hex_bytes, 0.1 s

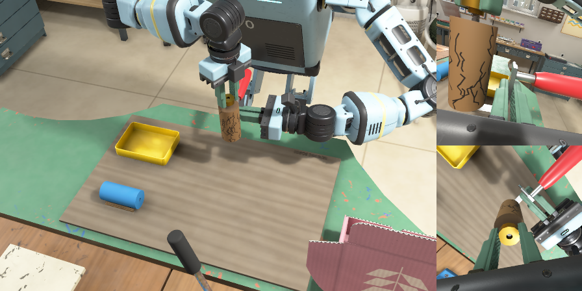R -27 743 865, 0 100 1, 75 -1 66, 27. L -11 837 918, -97 0 26, 26 -2 97, 5. Base. Camera 991, -5 72 69, 100 7 0

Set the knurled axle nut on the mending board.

800800800800800800FFF800800800800800800FFF800800800
